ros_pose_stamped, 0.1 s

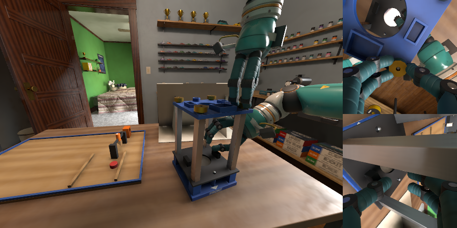R 528 13 98, -23 78 -58, -17 56 81, 22, tips 0 -20 145, 12 19 146, -12 19 146. L 491 -38 237, -1 0 -100, 90 -44 -1, 15, tips 0 16 144, 12 -17 146, -12 -16 146. Base. Head 19 17. Camera 195 31 285, 90 32 -30, 33 -94 0
right_pose: {position: {x: 0.5276, y: 0.0133, z: 0.0979}, orientation: {x: 0.129, y: -0.880, z: -0.453, w: 0.065}}
right_gripper: {position: 0.0222}
right_thumb: {thumb_x: 0.0000, thumb_y: -0.0204, thumb_z: 0.1451}
right_index: {index_x: 0.0115, index_y: 0.0189, index_z: 0.1465}
right_middle: {middle_x: -0.0115, middle_y: 0.0189, middle_z: 0.1465}
left_pose: {position: {x: 0.4908, y: -0.0381, z: 0.2370}, orientation: {x: -0.849, y: -0.529, z: 0.003, w: 0.002}}
left_gripper: {position: 0.0153}
left_thumb: {thumb_x: 0.0000, thumb_y: 0.0162, thumb_z: 0.1442}
left_index: {index_x: 0.0115, index_y: -0.0166, index_z: 0.1458}
left_middle: {middle_x: -0.0115, middle_y: -0.0158, middle_z: 0.1458}
base: {forward: 0.0000, left: 0.0000, turn_left: 0.000}
head: {pan: 0.339, tilt: 0.301}

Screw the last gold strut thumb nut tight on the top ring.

right_pose: {position: {x: 0.5276, y: 0.0132, z: 0.0972}, orientation: {x: 0.129, y: -0.880, z: -0.453, w: 0.065}}
right_gripper: {position: 0.0245}
right_thumb: {thumb_x: 0.0000, thumb_y: -0.0224, thumb_z: 0.1461}
right_index: {index_x: 0.0115, index_y: 0.0188, index_z: 0.1462}
right_middle: {middle_x: -0.0115, middle_y: 0.0188, middle_z: 0.1462}
left_pose: {position: {x: 0.4902, y: -0.0393, z: 0.2370}, orientation: {x: -0.954, y: -0.299, z: 0.002, w: 0.002}}
left_gripper: {position: 0.0004}
left_thumb: {thumb_x: 0.0000, thumb_y: 0.0012, thumb_z: 0.1373}
left_index: {index_x: 0.0115, index_y: -0.0036, index_z: 0.1408}
left_middle: {middle_x: -0.0115, middle_y: -0.0028, middle_z: 0.1408}
base: {forward: 0.0000, left: 0.0001, turn_left: 0.000}
